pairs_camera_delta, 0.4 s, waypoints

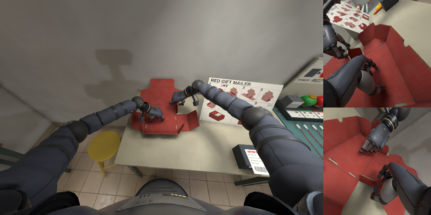R 110 -18 787, 2 48 88, -100 -1 3, 13, tips 17 27 107, 17 67 108, 6 43 74, -10 40 66, -22 39 60. L -31 96 764, 1 64 77, -99 10 -7, 36, tips 15 -11 124, 15 -80 125, 6 -44 73, -10 -40 65, -21 -39 58. Base. Head 0 50. Camera 1443, 0 -64 -76

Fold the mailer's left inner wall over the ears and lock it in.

R: position x=+2 y=+10 z=+21 rotation rx=-0.1 ry=-0.9 rz=+0.1 grip=-9 thumb thumb_x=+0 thumb_y=+4 thumb_z=-1 index index_x=+1 index_y=-4 index_z=-1 middle middle_x=+0 middle_y=+0 middle_z=-1 ring ring_x=+0 ring_y=+0 ring_z=-2 little little_x=+0 little_y=+0 little_z=-1 | L: position x=-6 y=+19 z=+16 rotation rx=-0.8 ry=-0.3 rz=+0.4 grip=+13 thumb thumb_x=+0 thumb_y=+8 thumb_z=+0 index index_x=+0 index_y=-10 index_z=+0 middle middle_x=+0 middle_y=+0 middle_z=+0 ring ring_x=+0 ring_y=+0 ring_z=+0 little little_x=+0 little_y=+0 little_z=-1 | base forward=+0 left=+0 turn_left=+0.0 | head pan=+0.1 tilt=-0.1
